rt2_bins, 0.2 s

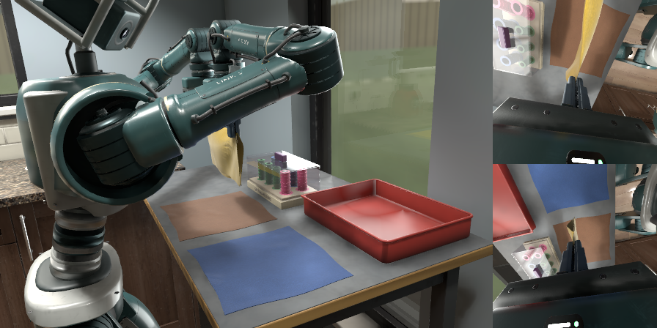R 315 5 241, 0 1 -100, -100 0 0, 2. L 315 190 240, 1 0 -100, -100 -1 -1, 2. Base. Camera 10 -812 406, 36 89 -27, 92 -39 -6

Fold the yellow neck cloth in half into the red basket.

0 128 128 128 128 128 128 255 128 128 128 128 128 128 255 128 128 128
